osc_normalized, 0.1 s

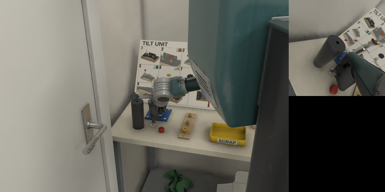R 586 106 26, 3 1 -100, 100 0 3, 0, tips 21 44 80, 17 47 124, 6 44 74, -10 40 66, -22 39 60. Base. Camera -420 279 666, 88 -12 -46, -16 -99 -4

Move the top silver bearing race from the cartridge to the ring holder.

[0.000, 0.015, -0.013, 0.000, 0.000, 0.000, 1.00, 0.000, 0.000, 0.000, 0.000, 0.000, 0.000, 0.000, 0.000, 0.000, 0.000, 0.000, 0.000, 0.000, 0.000, 0.000, 0.000, 0.000, 0.000]
